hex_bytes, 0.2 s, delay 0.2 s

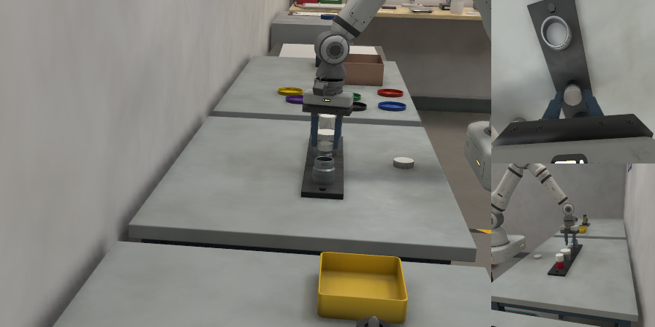R 198 462 1647, -1 100 0, -96 -1 27, 41. Base. Camera 539, 1 30 95, 100 -2 0

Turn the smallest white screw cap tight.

800800800800800800A0B800800800
